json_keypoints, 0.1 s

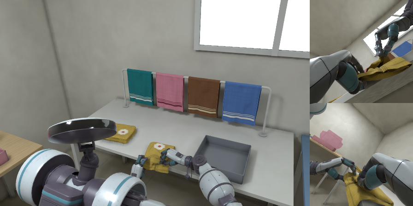R 654 -91 845, 11 71 -70, 10 69 72, 0, tips 20 51 153, 30 61 154, 4 65 156. L 645 29 809, 99 9 -11, -11 -1 -99, 21, tips 22 -36 152, 30 -76 153, 6 -78 154. Base. Camera -375 -598 1816, 79 42 -44, 45 -89 -4
{"right": {"points": [640.3, -175.9, 928.3, 652.7, -97.8, 837.5, 654.8, -84.0, 851.8], "thumb": [19.5, 51.3, 152.8], "index": [29.5, 60.8, 154.3], "middle": [4.4, 65.1, 155.7]}, "left": {"points": [525.8, 18.6, 822.5, 642.4, 29.3, 789.3, 646.8, 29.6, 829.6], "thumb": [21.8, -36.4, 151.5], "index": [30.1, -76.5, 153.3], "middle": [5.7, -78.2, 153.7]}, "base": [0.0, 0.0, 0.000]}

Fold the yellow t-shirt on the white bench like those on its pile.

{"right": {"points": [640.1, -175.8, 928.1, 652.5, -97.7, 837.3, 654.6, -83.9, 851.7], "thumb": [24.4, 76.5, 142.6], "index": [28.6, 45.1, 147.5], "middle": [6.7, 53.5, 149.5]}, "left": {"points": [523.0, 17.9, 830.4, 639.4, 28.6, 798.6, 643.6, 28.9, 831.5], "thumb": [21.8, -41.4, 150.5], "index": [29.1, -72.5, 152.3], "middle": [5.7, -75.2, 152.7]}, "base": [-0.2, 0.0, 0.000]}
